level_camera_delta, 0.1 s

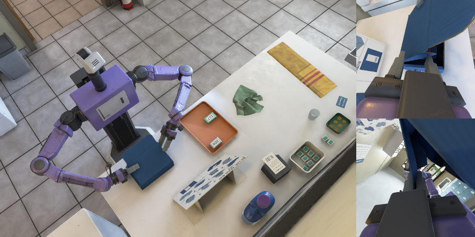R -360 1496 538, 83 16 54, -43 79 44, 10. L -213 1500 655, -43 56 -71, -57 44 70, 51. Base. Camera 1637, -7 87 49, 100 8 0

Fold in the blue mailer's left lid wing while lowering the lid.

R498504502497499497491 L515498517502493504492 B500500500
